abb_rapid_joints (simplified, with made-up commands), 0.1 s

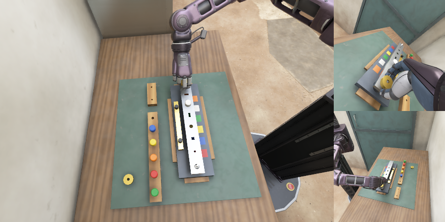R joints 90 101 -108 90 129 -65 -86, 313 -461 79, 0 0 -100, 50 86 0, 30, tips 12 16 105, 20 59 106, 5 58 105, -9 34 56, -18 33 50. Torso joints 694. Base. Camera 574 -167 599, -24 -40 -89, -82 56 -3
MoveAbsJ [90.0,101.3,-107.5,89.8,128.9,-64.7,-86.0], v10, fine, tool0;
g_MoveTo 30.0;
Set_thumb [12.3,16.0,104.8];
Set_index [20.1,58.8,105.6];
Set_middle [5.3,58.3,105.5];
Set_ring [-8.7,34.2,55.9];
Set_little [-17.6,33.2,50.2];
Set_torso [694.4];
Set_base [0.0,0.0,0.0];

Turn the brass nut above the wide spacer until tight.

MoveAbsJ [90.0,101.3,-107.5,89.7,128.9,-64.8,-86.1], v10, fine, tool0;
g_MoveTo 7.6;
Set_thumb [13.8,36.5,99.3];
Set_index [18.6,49.0,102.6];
Set_middle [4.8,49.9,102.0];
Set_ring [-8.7,34.2,53.8];
Set_little [-17.6,33.2,48.7];
Set_base [0.2,-0.1,0.0];
